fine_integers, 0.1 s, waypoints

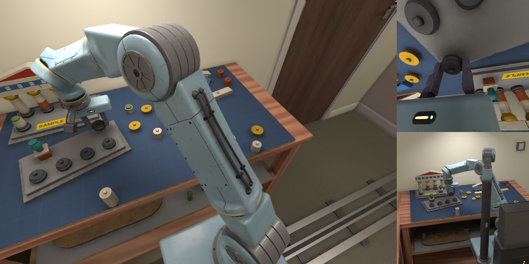R 523 305 66, 0 0 -100, 1 100 0, 37. Base. Camera 12 155 505, 61 -25 -75, -39 -92 0
52326,30520,6558,-118,-31393,12,3726,0,0,0

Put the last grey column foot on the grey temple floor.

52310,30479,6584,19,-31405,-13,2492,-2,30,-1
